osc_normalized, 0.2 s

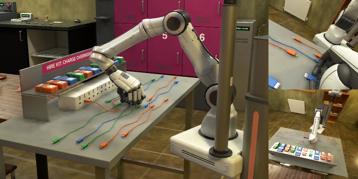R 494 114 821, 8 -17 -98, -91 -40 0, 1, tips 24 51 155, 26 85 158, 9 62 105, -14 57 94, -30 56 85. Base. Camera -793 1290 1401, 71 -65 -28, -68 -73 0

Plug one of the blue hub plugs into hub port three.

[0.000, 0.000, 0.000, 0.000, 0.000, 0.000, 0.99, 0.016, 0.099, -0.058, 0.019, -0.091, -0.063, 0.000, -0.001, -0.028, 0.000, 0.000, -0.020, 0.004, -0.001, -0.024, 0.000, 0.000, 0.000]
